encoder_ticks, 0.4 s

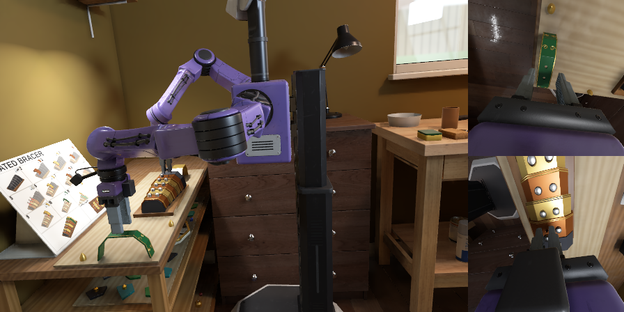R joints 131 11 47 107 -35 -62 -11, 432 -31 124, 0 0 -100, 100 8 0, 13. L joints 113 90 61 118 55 102 1, 407 402 100, 0 0 -100, 7 -100 0, 43. Torso joints 690. Base. Camera -12 1118 444, 15 -96 -24, -99 -13 -8
3536,2170,2579,3262,1648,1339,1922,13,3330,3068,2743,3395,2676,3209,2063,43,690,0,0,2048

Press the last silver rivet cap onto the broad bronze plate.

3532,2168,2576,3262,1642,1345,1922,3,3330,3068,2742,3395,2676,3209,2063,43,690,0,0,2048
